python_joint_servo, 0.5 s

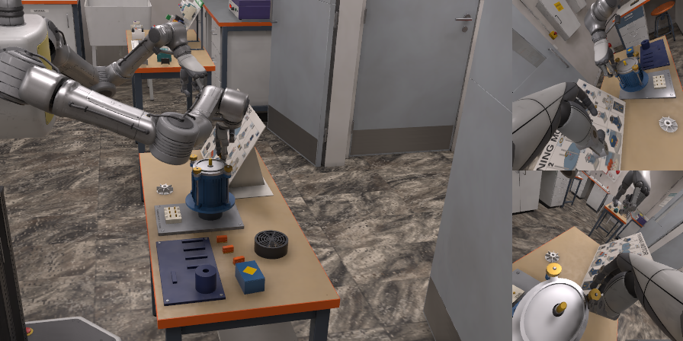R joints 64 31 -65 92 84 -57 -22, 628 50 206, -1 0 -100, 2 100 0, 20, tips 15 32 134, 27 67 135, 6 69 135, -11 44 63. L joints 23 45 0 122 71 -95 -10, 564 319 307, 0 0 -100, -63 78 1, 18, tips 16 -27 122, 17 -75 123, 7 -47 80, -11 -43 71. Torso joints 854. Base. Camera 335 -1644 963, 21 88 -43, 98 -22 4
right.servo_j([1.122, 0.534, -1.129, 1.608, 1.463, -0.997, -0.391])
right.gripper.move(0.020)
right.move_thumb(0.015, 0.032, 0.134)
right.move_index(0.027, 0.067, 0.135)
right.move_middle(0.006, 0.069, 0.135)
right.move_ring(-0.011, 0.044, 0.063)
left.servo_j([0.405, 0.793, 0.008, 2.135, 1.246, -1.664, -0.173])
left.gripper.move(0.018)
left.move_thumb(0.016, -0.027, 0.122)
left.move_index(0.017, -0.075, 0.123)
left.move_middle(0.007, -0.047, 0.080)
left.move_ring(-0.011, -0.043, 0.071)
torso.move(0.854)
base.move(0.000, 0.000, 0.000)

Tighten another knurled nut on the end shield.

right.servo_j([1.232, 0.353, -1.065, 1.202, 1.837, -1.413, -1.284])
right.gripper.move(0.028)
right.move_thumb(0.015, 0.028, 0.134)
right.move_index(0.026, 0.073, 0.135)
right.move_middle(0.007, 0.073, 0.135)
right.move_ring(-0.011, 0.043, 0.070)
left.servo_j([0.404, 0.793, 0.009, 2.137, 1.246, -1.664, -0.172])
left.move_thumb(0.015, -0.027, 0.122)
